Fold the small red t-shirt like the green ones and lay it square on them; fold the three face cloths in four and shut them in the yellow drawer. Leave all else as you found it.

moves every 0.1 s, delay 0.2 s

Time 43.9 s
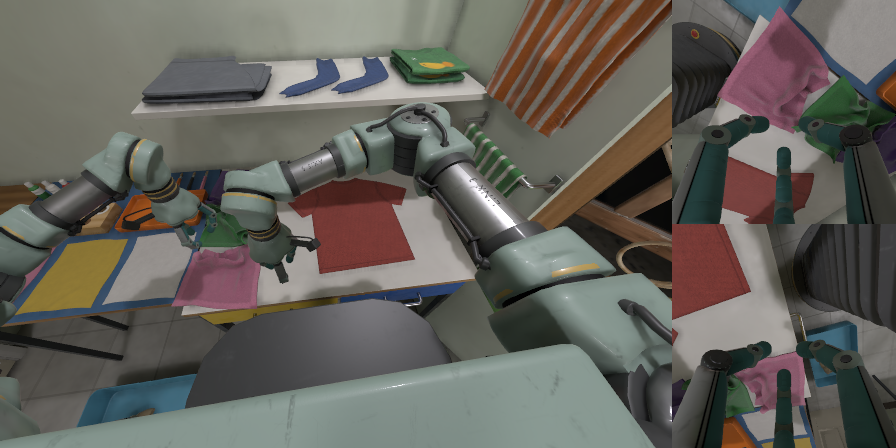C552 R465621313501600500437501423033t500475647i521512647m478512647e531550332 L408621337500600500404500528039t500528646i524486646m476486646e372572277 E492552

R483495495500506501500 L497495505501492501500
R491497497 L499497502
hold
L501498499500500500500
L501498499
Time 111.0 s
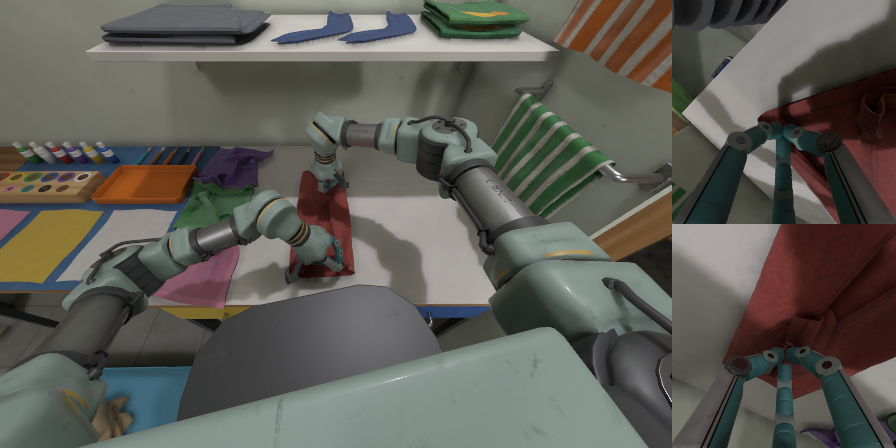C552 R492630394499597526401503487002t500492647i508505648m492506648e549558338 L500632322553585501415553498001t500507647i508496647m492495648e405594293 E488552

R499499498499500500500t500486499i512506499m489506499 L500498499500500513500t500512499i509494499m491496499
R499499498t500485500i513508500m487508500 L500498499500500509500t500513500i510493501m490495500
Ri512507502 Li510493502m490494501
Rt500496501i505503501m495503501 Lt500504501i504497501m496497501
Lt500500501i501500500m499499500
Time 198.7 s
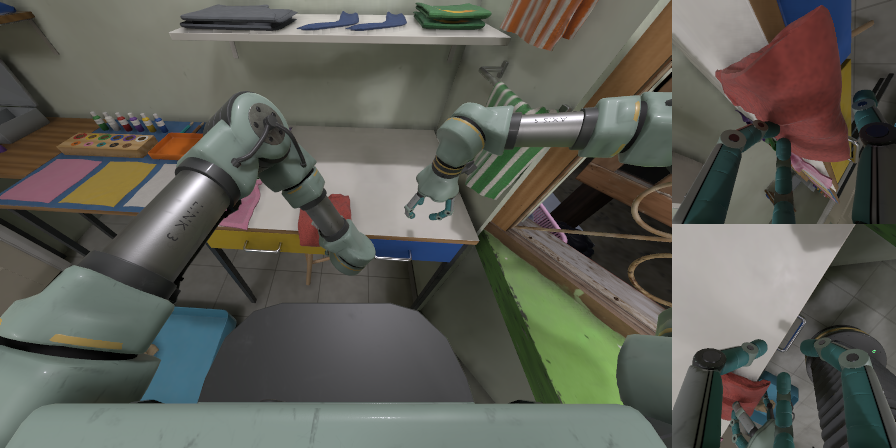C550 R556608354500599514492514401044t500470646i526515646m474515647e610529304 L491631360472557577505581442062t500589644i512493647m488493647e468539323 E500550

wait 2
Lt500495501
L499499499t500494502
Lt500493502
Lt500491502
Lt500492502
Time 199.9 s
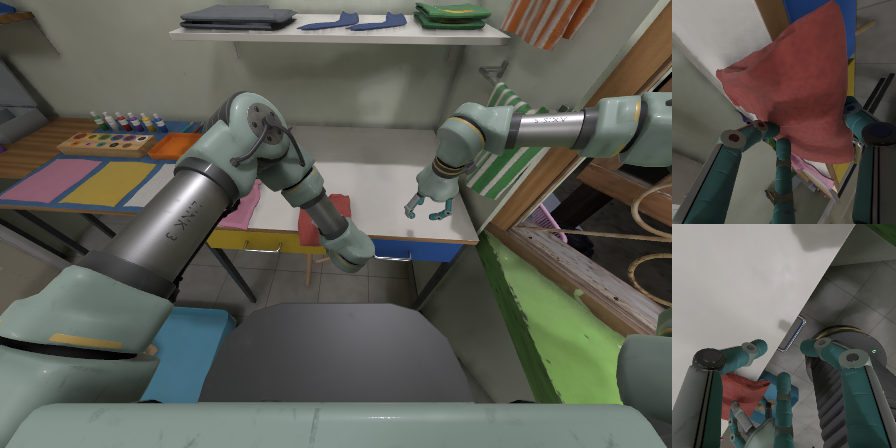C550 R556608354499599514492514401044t500470646i526515646m474515647e610529304 L491631361472557577505581442051t500573648i512493647m488493647e468539323 E500550

Lt500491499
hold
hold
hold
L499497498t500493500i495503500m505503500
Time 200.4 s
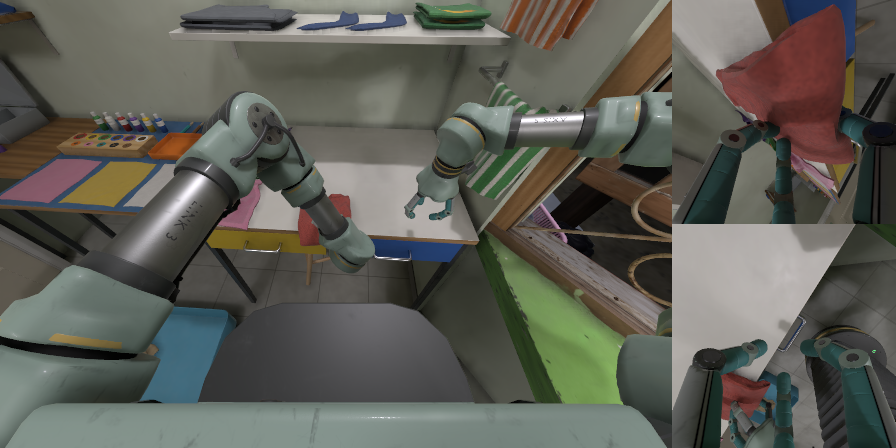C550 R556608354500599514492514401044t500470646i526515646m474515647e610529304 L491631361472557577505581442043t500560647i512493647m488493647e468539323 E500550

L499495497
L499493496t500493500i495503500m505503500
L499494496t500495500i494503499m505504499
L499495497t500495500i494503499m505504499
Lt500495500i494503499m506503499
Lt500495500i494503499m506503499
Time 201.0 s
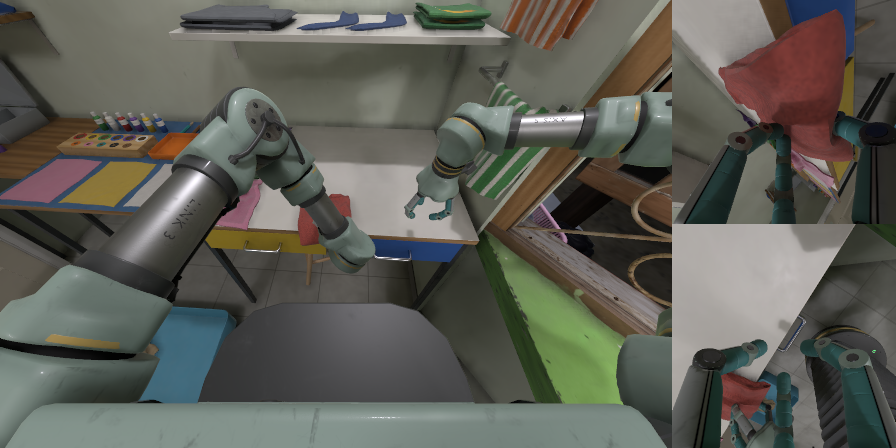C550 R556608354499599514492514401044t500470646i526515646m474515647e610529304 L491629360472557577505581442029t500551647i507496647m493496647e468538323 E500550

Lt500495500m507502499
Lt500495500i494502498
Lt500495500
Lt500495500
Lt500495500
Lt500495499
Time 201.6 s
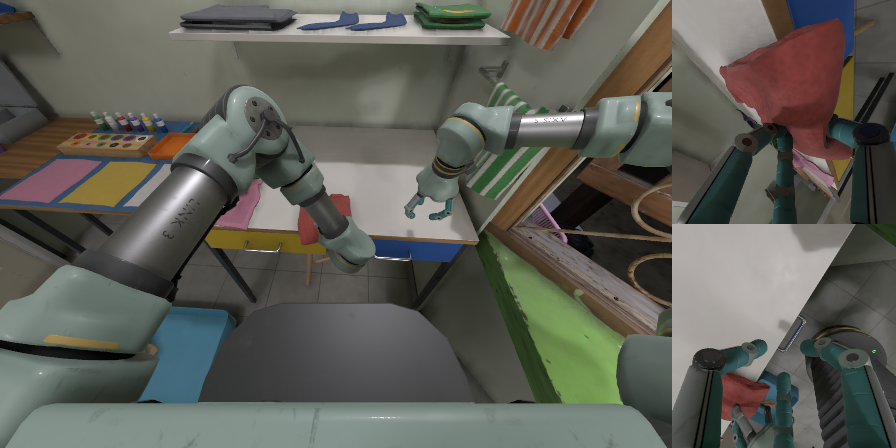C550 R556608354499599514492514401044t500470646i526515646m474515647e610529304 L491629360472557577505581442021t500542647i507499649m494499649e468537323 E500550

Lt500494499
Lt500495500
Lt500496500
Lt500496500
Lt500495500
Lt500495500
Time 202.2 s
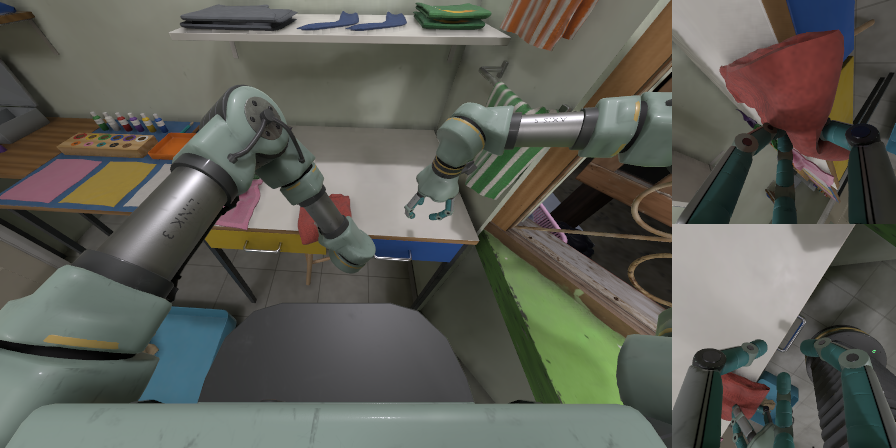C550 R556608354499599514492514401044t500470646i526515646m474515647e610529304 L491629360472557577505581442015t500534647i507499649m494499649e468537323 E500550

Lt500495500
Lt500495500
Lt500494500
Lt500494500
Lt500494499
Lt500493499
hold
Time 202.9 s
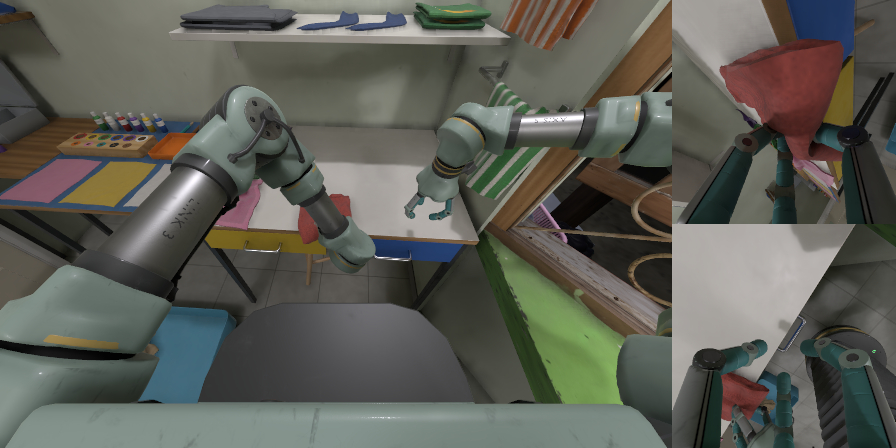C550 R556608354499599514492514401044t500470646i526515646m474515647e610529304 L491629360472557577505581442010t500526647i507498649m494498649e468537323 E500550

Lt500494499
Lt500498499m506503496
Lt500491496i484508490m516508490
Lt500483492i474514481m525514481
Lt500477488i468517473m532517473
Lt500478489
Li469515474
Lm531516474
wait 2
L499491499498500500500
L499483500495500500500
L499473502493500499500
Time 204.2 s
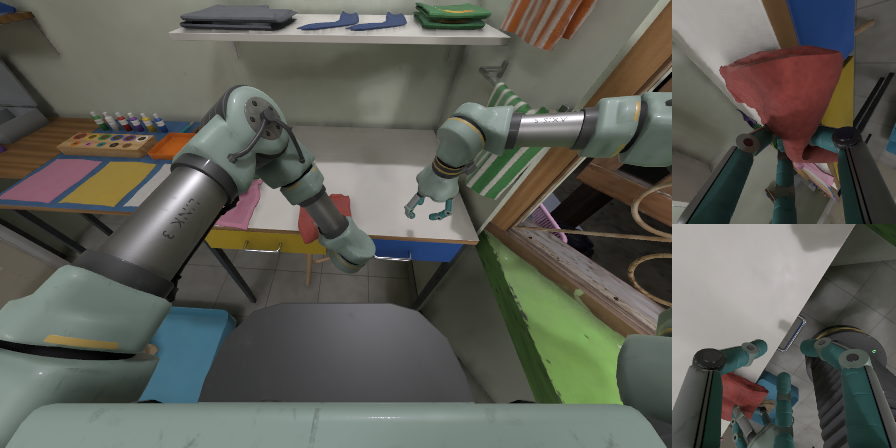C550 R556608354499599514492514401044t500470646i526515646m474515647e610529304 L491629360472557577505581442004t500520646i505500648m495499648e468537323 E500550

L499468503491500499500e474475500
L498464504490500499500
L498463505489500499500
L498462505489500499500
L499462505490500499500
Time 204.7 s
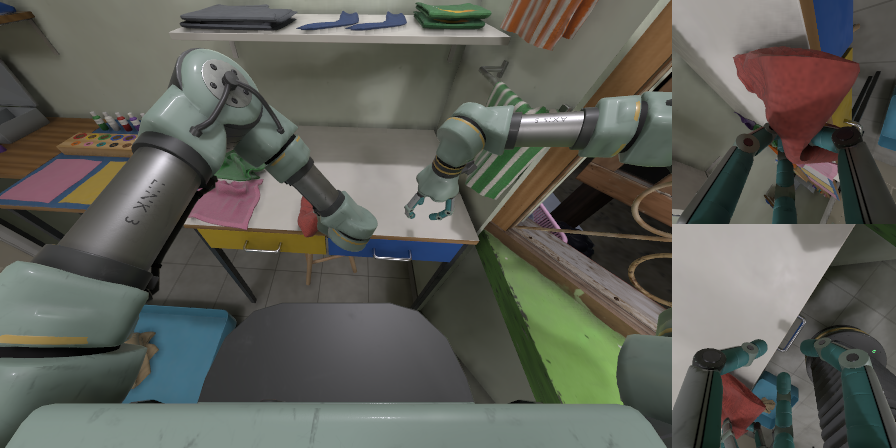C550 R556608354499599514492514401044t500470646i526515646m474515647e610529304 L491618361473566570506574433004t500520646i505500648m495499648e460527322 E500550

L499463505490500499500
L499463506490500499500
L498463506490500499500
L498463506490500499500
L498463506491500499500
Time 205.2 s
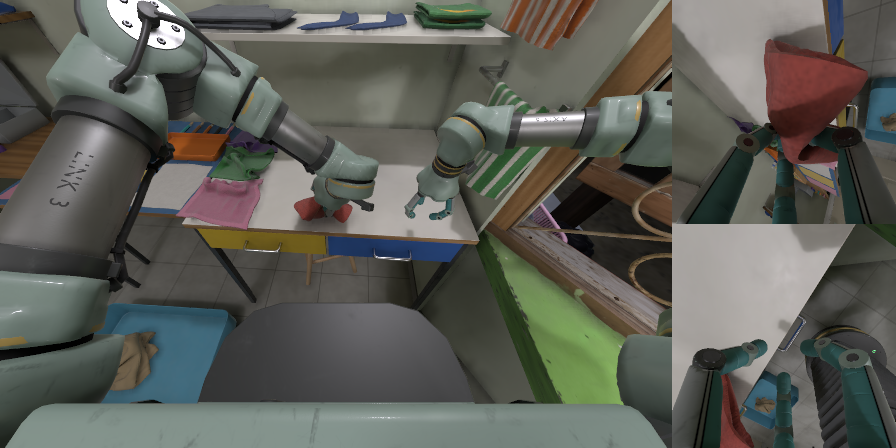C550 R557607354499599514492514401044t500470646i526515646m474515647e610529304 L491602363474577558507562422004t500520646i505500648m495499648e450515319 E500550

L498463505491500499500
L498463505492500499500
L498464505492500500500
L499468505493500500500
L499472504494500500500
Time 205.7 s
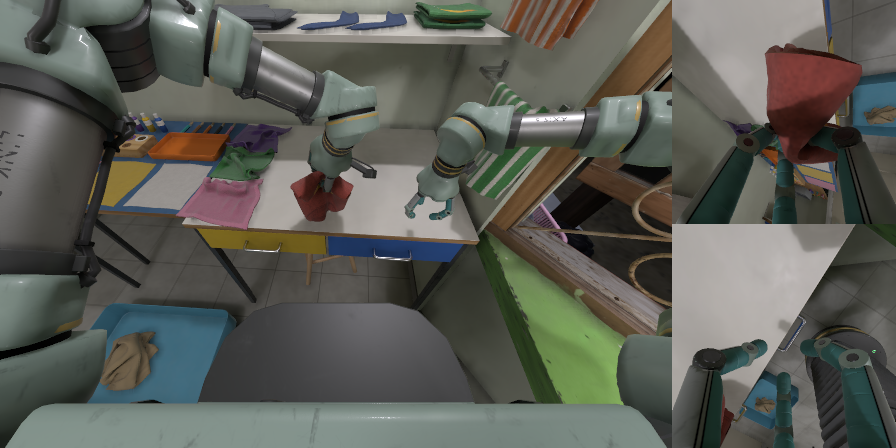C550 R557607354500599514492514401044t500470646i526515646m474515647e610529304 L490585366475585547508550414004t500520646i505500648m495499648e445506315 E500550

L499479503495500499500
L498484501
L498491500
hold
L499498499
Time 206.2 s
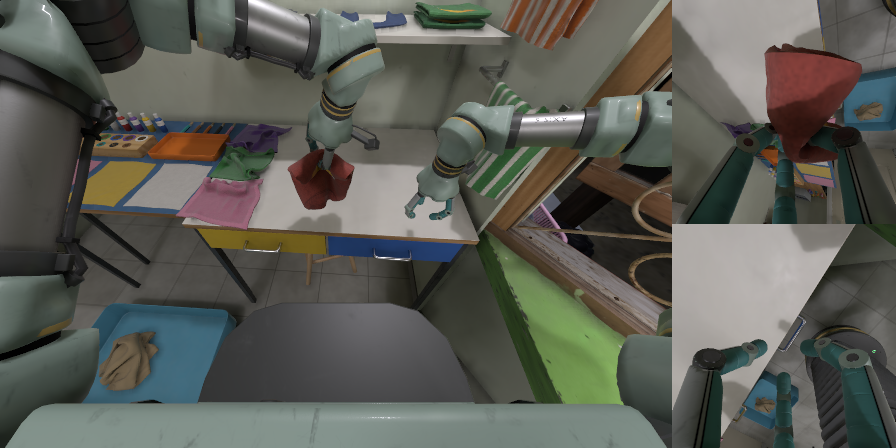C550 R557607354499599514492514401044t500470646i526515646m474515647e610529304 L490574368476589538508541409004t500520646i505500648m495499648e445502313 E500550

hold
L499499499499500500500
hold
hold
hold
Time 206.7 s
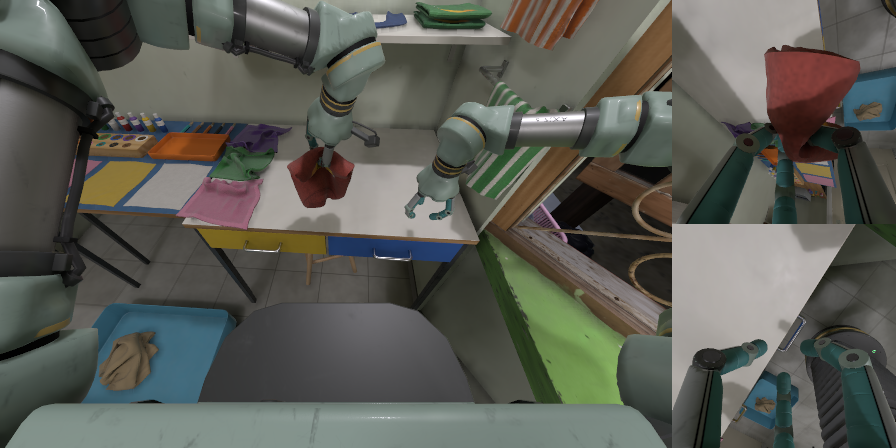C550 R557607354499599514492514401044t500470646i526515646m474515647e610529304 L490573368476589538508541409004t500520646i505500648m495499648e445501312 E500550

hold
hold
hold
hold
hold
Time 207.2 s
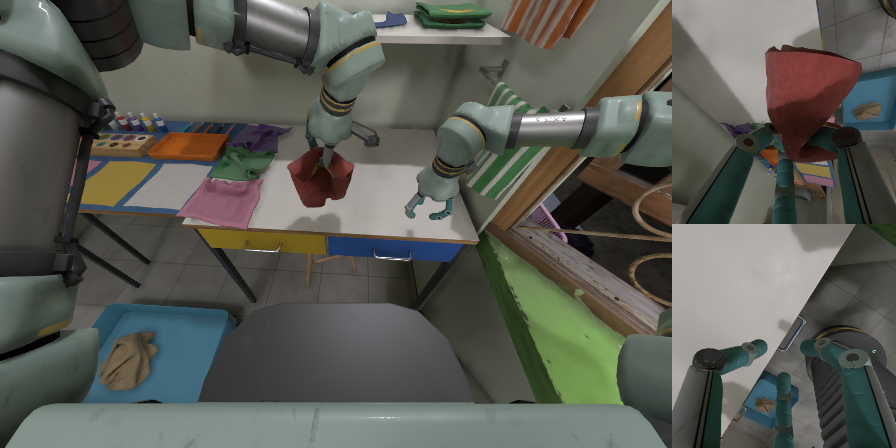C550 R557607354500599514492514401044t500470646i526515646m474515647e610529304 L490574368476589538508541409004t500520646i505500648m495499648e445501312 E500550

hold
hold
hold
hold
hold
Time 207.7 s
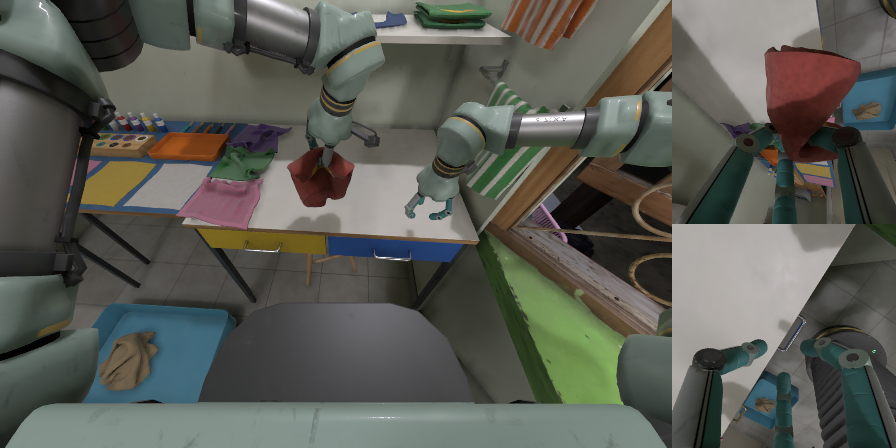C550 R557607354499599514492514401044t500470646i526515646m474515647e610529304 L490574368476589538508540409004t500520646i505500648m495499648e445501312 E500550

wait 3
R499498499 L499497499
R499495499e498498502 L499495499e500501503
R499490499e498493502 L499490499e500496503
R499483499e498486502 L499484498e500489503
R499478499e498481502 L499478498e501482502
R499473499e498477502 L499473498e501478501
R499469499e498474501 L499469499e502475500
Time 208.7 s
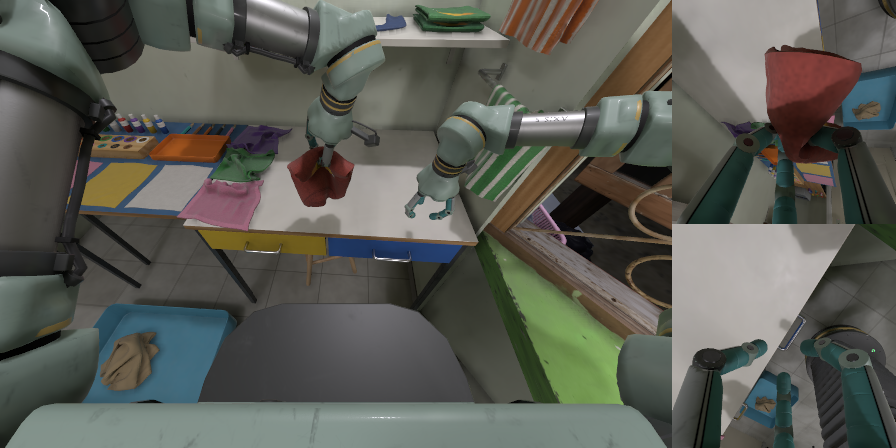C550 R557607354500599514492514401044t500470646i526515646m474515647e610529304 L490573368476589538508540409004t500520646i505500648m495499648e444502313 E500550

R499470499e499474501 L499469499e502476500
R499472498e499476501 L499472499e502477501
R499473498e499476502 L499473499e501478501
R499474499e498477502 L499475499e501478502
R499474499e498476502 L499474499e501478502
